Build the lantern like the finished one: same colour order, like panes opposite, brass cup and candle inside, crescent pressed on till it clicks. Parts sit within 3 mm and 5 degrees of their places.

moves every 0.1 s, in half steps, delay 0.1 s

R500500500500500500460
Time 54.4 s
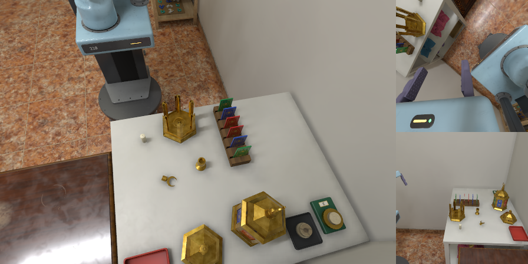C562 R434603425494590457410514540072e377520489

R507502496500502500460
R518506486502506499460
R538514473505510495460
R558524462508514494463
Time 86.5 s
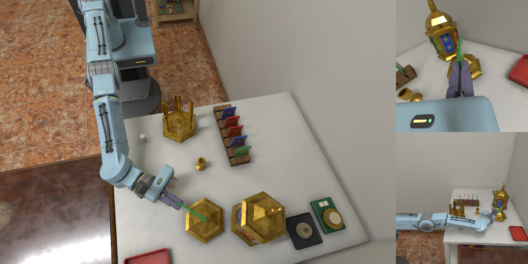C562 R496655273589501455455500411002e427645373

hold
hold
hold
R504498507500496500500
R508498515500492500500
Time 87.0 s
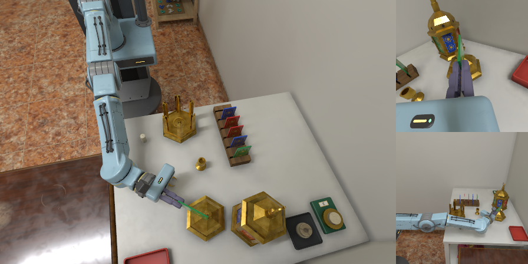C562 R497656273590501456456501410002e427645373

R514498525500486500500
R515502529500482500500
R514502531500480500500
R514502533500480500500
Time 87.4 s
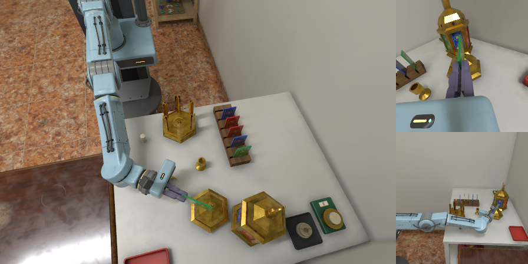C562 R500655278594502466466501406002e427647373

R511498534500480500500
R511498536500480500500
R510500532500482500500
R507500527500484500500
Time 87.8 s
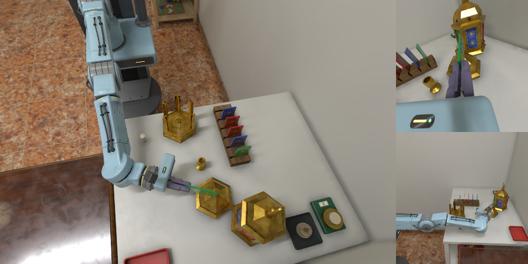C562 R502655285598502479479500402002e427646373

R504500518
R500500506500496500500
hold
R500504500
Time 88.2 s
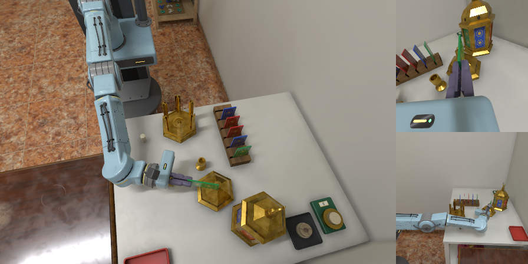C562 R503656288599502484484501401002e427648373

hold
hold
hold
hold
R500498500
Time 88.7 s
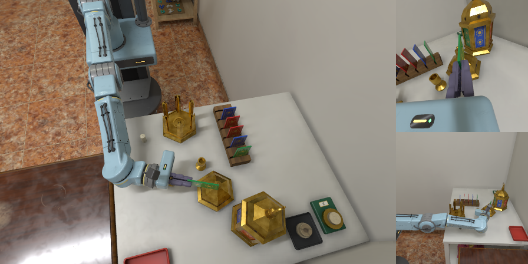C562 R503655288599502484484500401002e427647373

R500492500
R500478500e500462500
R500462500e499448502
R500450500e500446500
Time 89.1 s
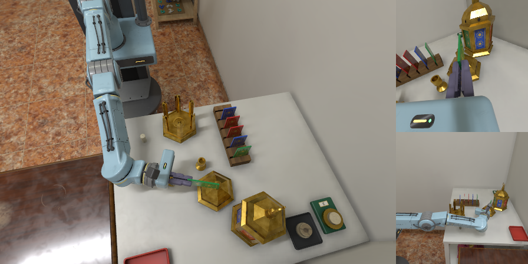C562 R503650288599502484484500401002e427641373

R501466498e500462500
R501462498e502462499
R500458500e500456500
R500454500e498454499
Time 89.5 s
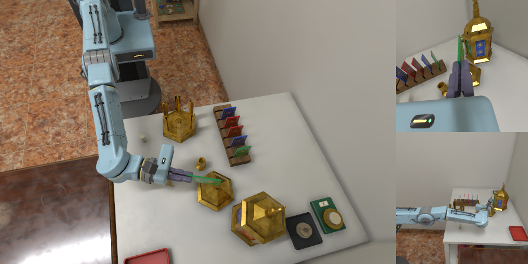C562 R503641288599502484484500401002e427631373

R499458498e499456498
R500458500e500456500
R500456500e500454500
R500458500e500458500
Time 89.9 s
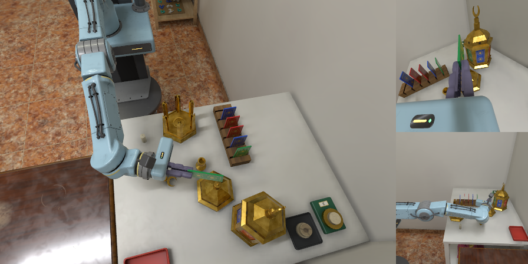C562 R503632288599502484484500401002e427622373

R500470500e500470500
R501486498
hold
hold
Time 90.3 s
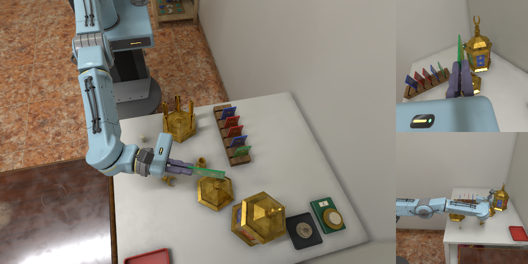C562 R503628288599502484484500401002e427620373

hold
hold
R501496504499500504500
R503492513497498510500
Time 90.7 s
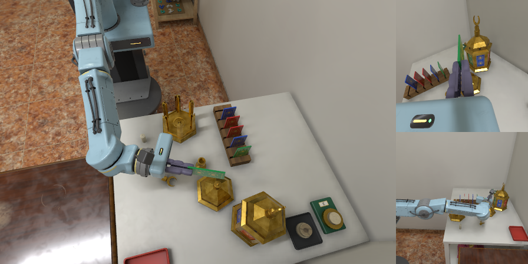C562 R503628288599503484484500401002e427617373

R504490524495492519500
R502500532495488528500
R501502535494488531500
R500500539493488535500
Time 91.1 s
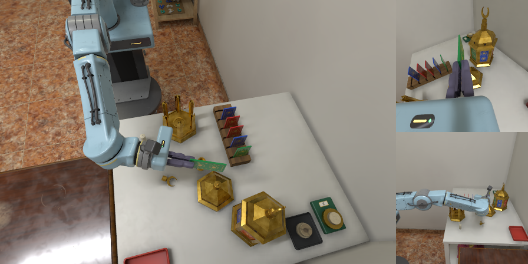C562 R503627294598520490491493401002e429602375

R502502540492486537500
R500500539491486535500
R500500539491486535500
R500500539493488535500
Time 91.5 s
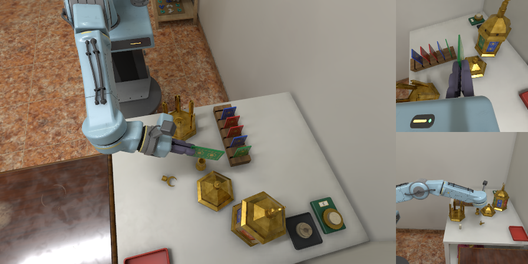C562 R503627303589545498504486401002e434589380

R500502537493488535500
R500502537493486535500
R498502539493486535500
R498500539493488535500
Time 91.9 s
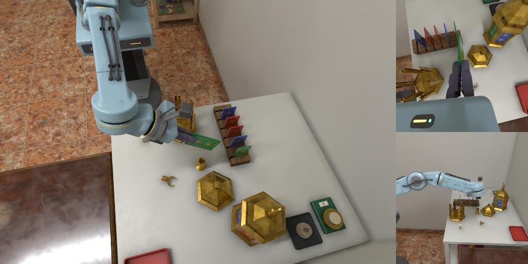C562 R503628311575566502518483403002e441581386

R498500537493488535500
R498500537491486535500
R498500537493486535500
R498498539493486535500
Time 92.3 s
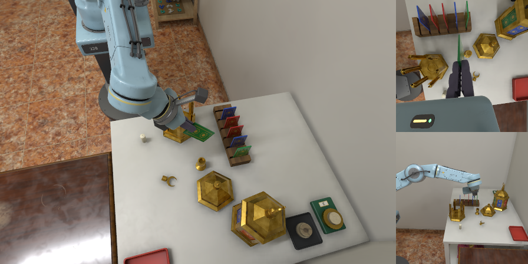C562 R503628318558582504530483406002e446577392

R498500537493488535500
R496498536493488535500
R496496536491486535500
R496498536491486535500
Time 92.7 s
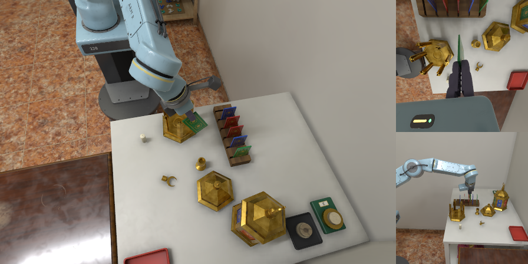C562 R502627327531595502545487412002e456572401

R496498536493486535500
R496498536493486535500
R497496534493488533500
R497498532494490531500
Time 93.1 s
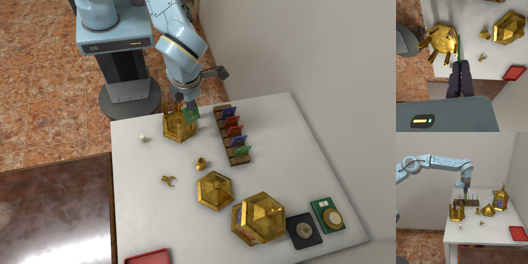C562 R501627335505600498556495417002e463571409

R498508524494492523500
R498518514496494515500
R498516506
hold
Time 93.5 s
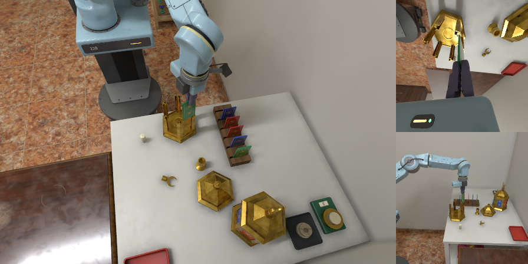C562 R501630338493600495560500420002e468572413

R499500502500500500500
hold
hold
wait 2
R496502499
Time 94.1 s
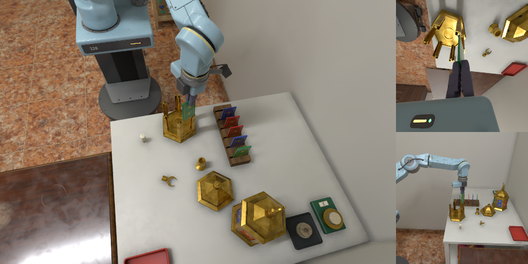C562 R501630338493600495560500420002e468572414

R492504498
R494506498499500502500
R496506499
R498508499
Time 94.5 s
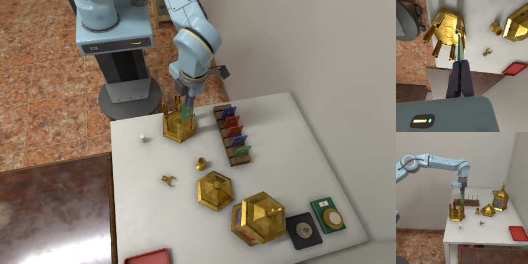C562 R499631338492600495560501420002e468572414

R498510499
R500512500
R500510500
R500508500
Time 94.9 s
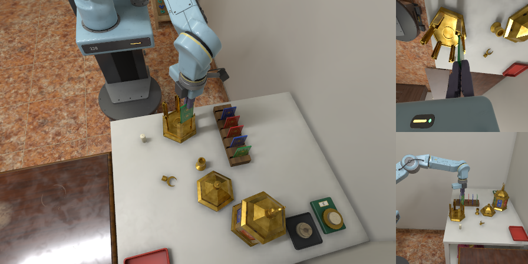C562 R499633338492600495560501420002e468573414

R500508500
hold
R500502500
hold
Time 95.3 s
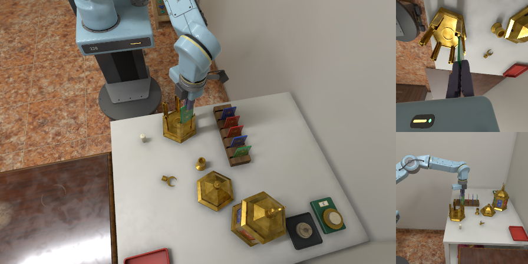C562 R499634338492600495560500420002e469573414

hold
R500510500
R500524500
R500536500498500499500
R500542500
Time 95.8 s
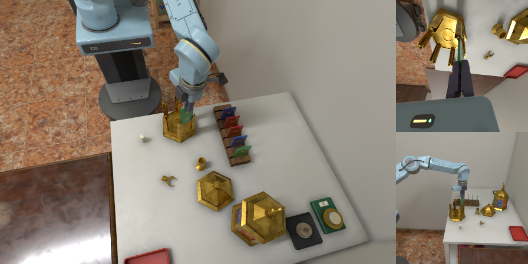C562 R499638338492600494560500420002e469574414

R500544500
R502542501
R501540502
R500536500
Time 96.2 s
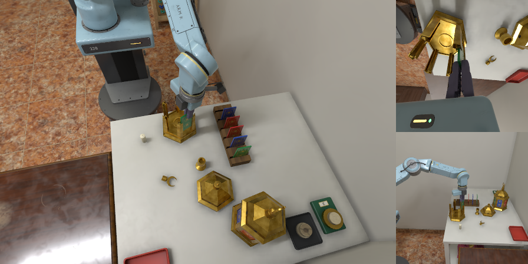C562 R499648338492599494560500420002e472579414

R500528500501500498500
R500520500
R500516500
R500514500500500500510
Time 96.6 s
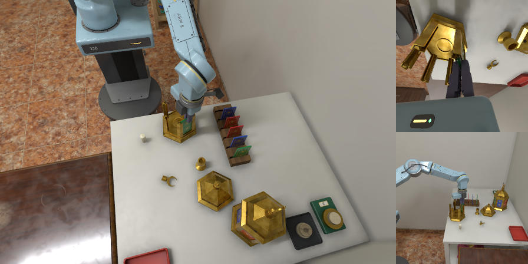C562 R499653338493600494560499420002e473580414

R500506500500500500507
hold
R500500500
hold
hold
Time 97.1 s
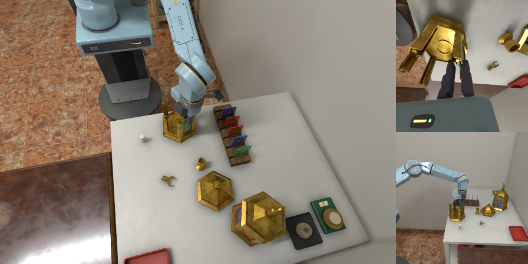C562 R499654338493600494560499420013e473581413

hold
R501484498
R501464496500500500540
R502438499499504498540
R505428503498510493540
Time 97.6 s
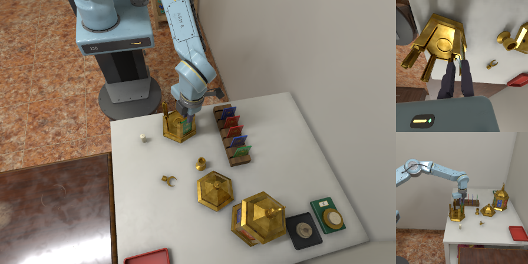C562 R499650338493600494560499420014e472580413

R512450509495520486540
R517488515493528481536
R519512515493532479500
R517514513493532479500
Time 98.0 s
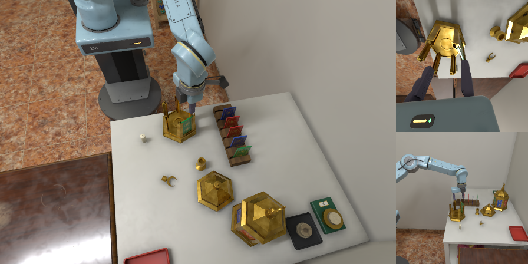C562 R502641340503599490545490411071e471571419

R515516512493532479500
R519518515491532479500
R519518515491532479500
R519518513493532479500
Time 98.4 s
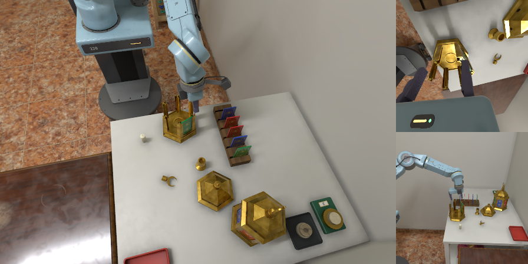C562 R505644342514598483523481405071e473569424

R517516513493532479500
R517516513491530479500
R517516515491530479500
R515516512493532479500
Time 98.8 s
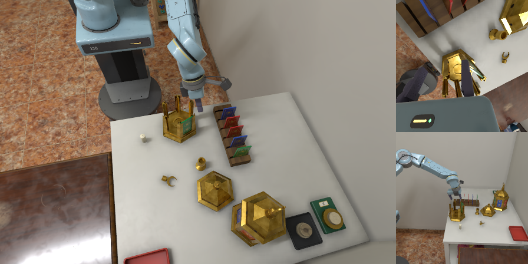C562 R510649346525593472493473404071e476567431

R517516513493532479500
R517516513493532479500
R517516515491532479500
R515516512491532479500
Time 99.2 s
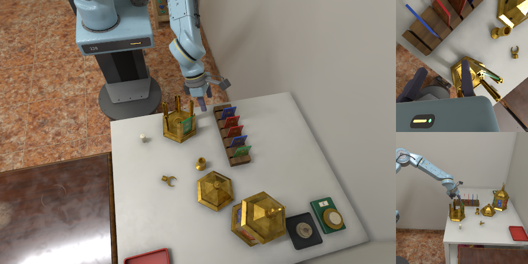C562 R513652349531586460466471411071e477566436

R515516512493530479500
R515516512493530479500e510502517
R515516512491532479500e515508523
R515516514491532479500e524518533
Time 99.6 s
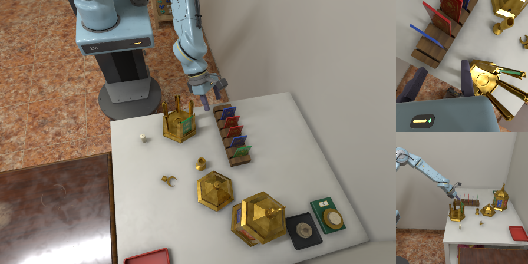C562 R517655351533579448441474423071e480566440

R513516514491532479500e537536547
R515514512491532479500e544548558
R515516512491532479500
R515514512492532477500
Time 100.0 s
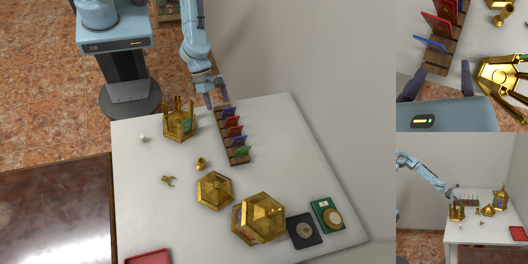C562 R520659354530570436421481442071e488576451

R515516512492532477500
R513516512493532479500
R513516514493530481500
R511516513493528481500
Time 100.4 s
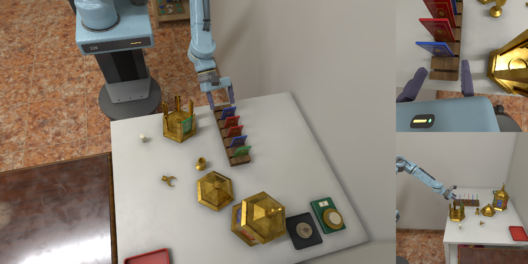C562 R522662357524562425407492463071e494587461

R510524509493522486500
R505530503496514491500
R501522502
R500508500
